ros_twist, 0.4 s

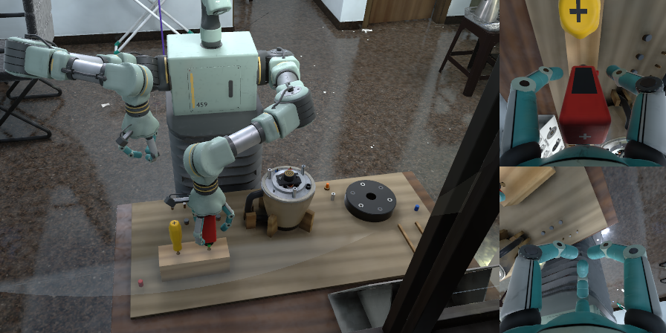R 345 -219 276, 0 0 -100, -84 -53 0, 16, tips 0 -16 132, 14 8 132, -14 8 133. L 535 -67 168, 0 0 -100, -85 -53 0, 71, tips 0 48 147, 36 -21 147, -35 -20 147. Base. Camera 1312 -103 1046, -75 14 -65, 16 99 3

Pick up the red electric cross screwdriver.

right_twist: {linear: {x: -0.001, y: 0.000, z: 0.001}, angular: {x: 0.00, y: 0.00, z: 0.00}}
right_gripper: {position: 0.017}
right_thumb: {thumb_x: 0.000, thumb_y: 0.000, thumb_z: 0.000}
right_index: {index_x: 0.000, index_y: 0.000, index_z: 0.000}
right_middle: {middle_x: 0.000, middle_y: 0.000, middle_z: 0.000}
left_twist: {linear: {x: 0.000, y: 0.001, z: -0.016}, angular: {x: 0.00, y: 0.00, z: 0.00}}
left_gripper: {position: 0.030}
left_thumb: {thumb_x: 0.000, thumb_y: -0.045, thumb_z: 0.000}
left_index: {index_x: -0.031, index_y: 0.018, index_z: 0.000}
left_middle: {middle_x: 0.017, middle_y: 0.011, middle_z: 0.000}
cmd_vel: {linear: {x: 0.000, y: 0.000}, angular: {z: 0.000}}
